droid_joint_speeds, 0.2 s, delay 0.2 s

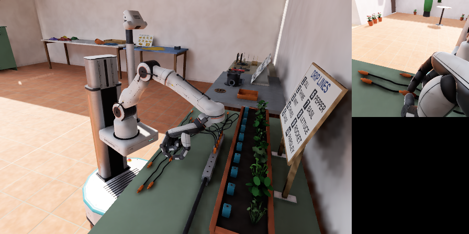R joints -7 32 82 -80 129 134, 583 -117 842, 13 -49 -86, -94 -33 5, 0, tips 25 52 155, 26 78 157, 9 64 89, -15 61 79, -31 59 72. Torso joints 306. Base. Camera 1108 -687 1420, -60 68 -43, 74 67 3

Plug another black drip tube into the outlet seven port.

[0.20, 0.17, -0.61, 0.20, 0.58, -0.53, 1.00, 0.003, 0.010, -0.006, 0.003, -0.014, -0.009, 0.000, 0.000, 0.000, 0.000, 0.000, 0.000, 0.000, 0.000, 0.000, 0.000, 0.000, 0.000, 0.00]
